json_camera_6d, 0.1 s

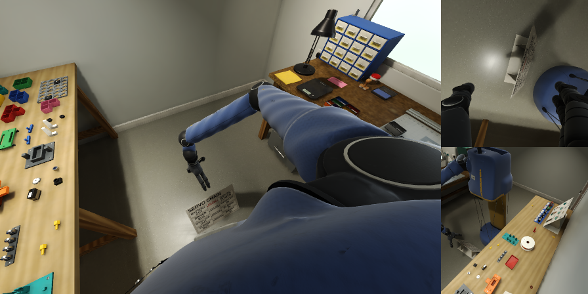R -149 211 1108, 8 67 74, 67 52 -53, 152, tips 0 -92 177, 15 90 178, -15 90 178. Base. Camera 1556, 0 -57 -82
{"arm": {"position": [-0.149, 0.211, 1.108], "rotation": [0.740, -0.536, 0.407, 0.669, 0.518, -0.534], "gripper": 0.152, "thumb": [0.000, -0.092, 0.177], "index": [0.015, 0.090, 0.178], "middle": [-0.015, 0.090, 0.178]}, "base": [0.000, 0.000, 0.000]}

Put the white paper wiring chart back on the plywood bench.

{"arm": {"position": [-0.123, 0.220, 1.112], "rotation": [0.822, -0.455, 0.343, 0.558, 0.517, -0.649], "gripper": 0.152, "thumb": [0.000, -0.092, 0.177], "index": [0.015, 0.090, 0.178], "middle": [-0.015, 0.090, 0.178]}, "base": [0.000, 0.000, 0.000]}
